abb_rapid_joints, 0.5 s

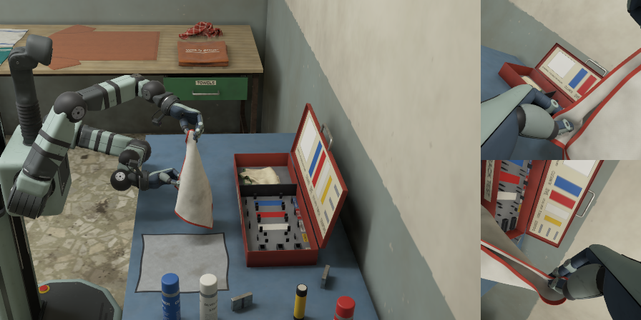R joints 156 -17 35 67 77 -18 -68, 560 -154 327, 15 -89 -44, 99 17 0, 0, tips 13 37 104, 19 42 105, 4 38 105, -10 38 102. L joints 74 -2 111 103 61 105 36, 525 -124 150, 77 -64 -3, -64 -77 0, 0, tips 10 -34 105, 18 -41 105, 2 -39 106, -11 -38 102. Torso joints 554. Base. Camera 556 -1609 1132, 8 85 -52, 100 -8 3
T_ROB_R: MoveAbsJ [156.2,-16.5,35.1,66.7,77.1,-18.0,-68.3], vmax, fine, tool0;
T_ROB_R: g_MoveTo 0.0;
T_ROB_R: Set_thumb [12.7,36.6,103.8];
T_ROB_R: Set_index [18.6,41.8,105.5];
T_ROB_R: Set_middle [4.0,38.3,105.5];
T_ROB_R: Set_ring [-10.3,38.2,102.0];
T_ROB_L: MoveAbsJ [74.4,-2.3,111.5,103.5,60.9,105.4,36.1], vmax, fine, tool0;
T_ROB_L: g_MoveTo 0.0;
T_ROB_L: Set_thumb [10.0,-34.1,104.7];
T_ROB_L: Set_index [17.9,-40.7,105.0];
T_ROB_L: Set_middle [2.0,-38.8,105.6];
T_ROB_L: Set_ring [-10.5,-38.3,102.2];
Set_torso [554.4];
Set_base [0.0,0.0,0.0];

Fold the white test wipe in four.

T_ROB_R: MoveAbsJ [156.1,-15.4,36.3,63.3,77.8,-22.5,-67.8], vmax, fine, tool0;
T_ROB_R: Set_thumb [16.0,59.1,92.4];
T_ROB_R: Set_index [15.8,25.4,97.5];
T_ROB_R: Set_middle [4.2,31.5,101.1];
T_ROB_R: Set_ring [-10.6,39.0,102.0];
T_ROB_L: MoveAbsJ [71.7,9.1,121.1,116.1,65.5,90.5,28.3], vmax, fine, tool0;
T_ROB_L: Set_thumb [15.7,-60.1,92.8];
T_ROB_L: Set_index [16.3,-26.5,98.5];
T_ROB_L: Set_middle [4.4,-31.4,101.5];
T_ROB_L: Set_ring [-10.5,-38.7,102.1];
Set_base [0.2,0.0,0.0];
